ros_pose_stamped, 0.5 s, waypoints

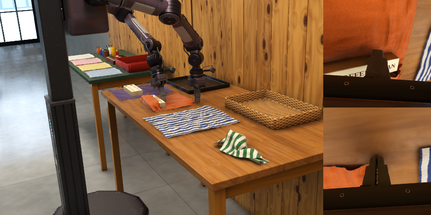R 545 -124 20, -1 0 -100, -5 -100 0, 2. L 393 -48 30, -2 -42 -91, -8 -90 42, 0. Base. Camera -367 -1773 588, 38 87 -30, 91 -41 -6
right_pose: {position: {x: 0.5450, y: -0.1236, z: 0.0197}, orientation: {x: -1.000, y: 0.025, z: 0.003, w: 0.000}}
right_gripper: {position: 0.0017}
left_pose: {position: {x: 0.3926, y: -0.0477, z: 0.0302}, orientation: {x: 0.975, y: -0.038, z: 0.001, w: 0.217}}
left_gripper: {position: 0.0000}
base: {forward: 0.0000, left: 0.0000, turn_left: 0.000}

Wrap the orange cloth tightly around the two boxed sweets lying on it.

right_pose: {position: {x: 0.5452, y: -0.1237, z: 0.0198}, orientation: {x: -1.000, y: 0.025, z: 0.002, w: 0.000}}
right_gripper: {position: 0.0028}
left_pose: {position: {x: 0.4139, y: -0.0294, z: 0.0505}, orientation: {x: 0.984, y: -0.026, z: -0.002, w: 0.175}}
left_gripper: {position: 0.0120}
base: {forward: -0.0001, left: 0.0001, turn_left: 0.000}
